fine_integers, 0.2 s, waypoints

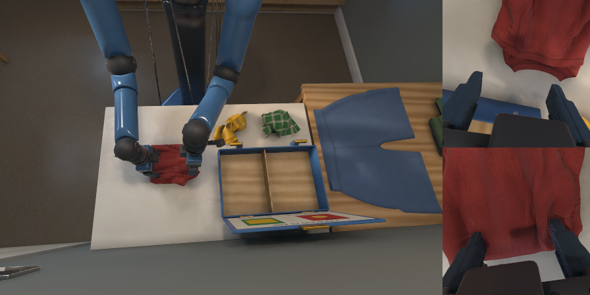R 492 -52 26, -4 21 -98, 99 16 0, 80. L 490 104 137, 12 -8 -99, -98 -15 -11, 80. Base. Camera 695 173 947, -32 4 -95, -10 99 7
49197,-5184,2579,-19292,-22600,-1986,7998,48988,10436,13741,-23585,20383,-2259,7962,0,0,0

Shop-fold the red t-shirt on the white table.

49191,-5288,3004,-19456,-22490,-2096,7997,49344,9903,13699,-22953,21012,-2159,7162,1,-1,0
